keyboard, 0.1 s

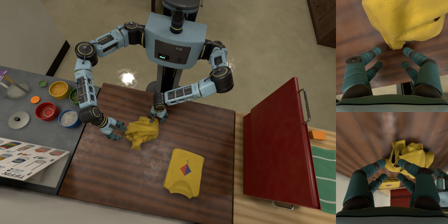R -178 883 227, 44 89 -13, 37 -5 93, 24, tips 19 -20 131, 19 20 131, -19 20 131, -19 -20 131. L 34 939 354, 1 100 0, -88 0 48, 44, tips 19 30 131, 19 -30 131, -19 -30 131, -19 30 131. Base. Camera 1783, 9 92 38, 99 -10 0

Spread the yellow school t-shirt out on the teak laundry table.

R> f2 s2 k1 q3 l1 L> a1 f4 w1
